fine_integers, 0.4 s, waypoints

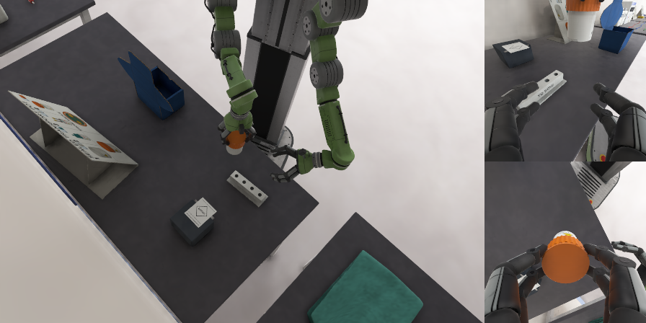R 438 33 226, 0 0 -100, -60 80 0, 52, tips 19 -33 146, 18 34 146, -18 35 146, -18 -34 146. L 411 197 99, 32 -85 -41, -93 -36 0, 85, tips 19 51 147, 18 -50 147, -18 -50 147, -18 51 147. Base. Camera 1100 237 1372, -45 -11 -89, -40 91 9
43790,3320,22622,-10001,29776,23,5164,1905,-3314,14576,1842,3450,14614,-1842,3497,14602,-1842,-3406,14566,41082,19685,9866,18271,-12577,11813,8517,1871,5072,14691,1842,-5044,14691,-1842,-5025,14683,-1842,5086,14692,0,0,0

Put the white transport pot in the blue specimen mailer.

43776,3278,22672,-9998,29771,33,3671,1818,369,13041,1842,-1730,11970,-1842,-1689,12032,-1742,1696,12161,41054,19649,9914,18275,-12585,11813,8578,1827,5133,14673,1842,-5073,14689,-1842,-5107,14671,-1842,5086,14700,-530,-631,-112
